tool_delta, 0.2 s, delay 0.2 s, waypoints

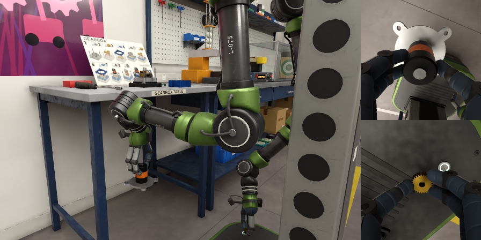R 277 608 805, 0 100 0, 6 0 100, 17, tips 0 -18 145, 12 17 146, -12 17 147. L -133 321 737, 0 100 0, 46 0 89, 33, tips 0 25 145, 12 -24 146, -12 -25 146. Base. Camera 918, 0 20 98, 100 -1 0

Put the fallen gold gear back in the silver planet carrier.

R500500479501499500485t500506498i500494498m500494498 L499500498500500500486t500472488i500523491m500523491 B499500500
